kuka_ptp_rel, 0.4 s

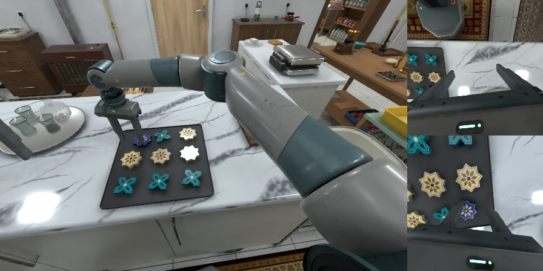R joints 95 -3 -98 65 -82 85 -85, 660 113 940, 0 0 -100, 46 89 -1, 69. L joints -28 128 32 114 -60 76 -140, 504 380 1101, 0 0 -100, 0 100 0, 128. Torso joints 680. Base. Head -17 44. Camera 135 -20 1413, 68 -21 -70, -29 -96 0

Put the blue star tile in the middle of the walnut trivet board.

R: PTP_REL {A1 0.18, A2 2.30, A3 -0.09, A4 4.11, A5 -0.26, A6 -0.31, A7 1.79}
L: PTP_REL {A1 -0.11, A2 -0.07, A3 -0.04, A4 -0.13, A5 -0.04, A6 -0.02, A7 -0.15}
